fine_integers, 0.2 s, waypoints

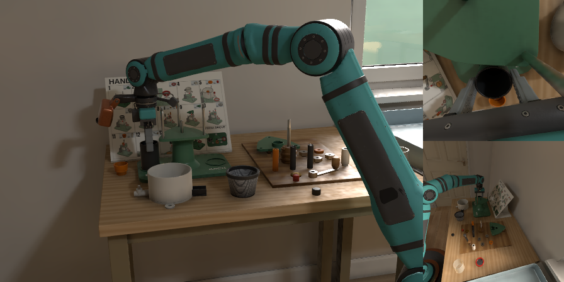R 686 542 93, 0 0 -100, -100 9 0, 57. Camera -672 712 505, 92 -25 -29, -27 -96 -3
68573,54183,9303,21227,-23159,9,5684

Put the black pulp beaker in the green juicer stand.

68593,54201,9129,21197,-23123,39,6684
